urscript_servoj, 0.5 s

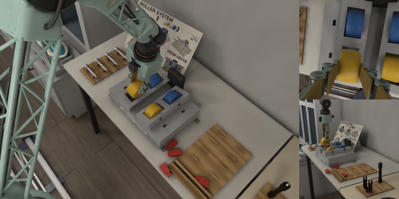R joints -12 28 117 20 35 -5, 669 204 196, 0 20 -98, 0 -98 -20, 50. Torso joints 161. Camera 230 -343 1092, 39 41 -82, 75 -66 2
servoj([-0.2091, 0.4870, 2.0337, 0.3548, 0.6096, -0.0841])
rq_move(183)
set_torso([0.161])

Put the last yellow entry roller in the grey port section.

servoj([-0.2127, 0.5036, 2.0389, 0.3676, 0.5881, -0.0960])
rq_move(199)
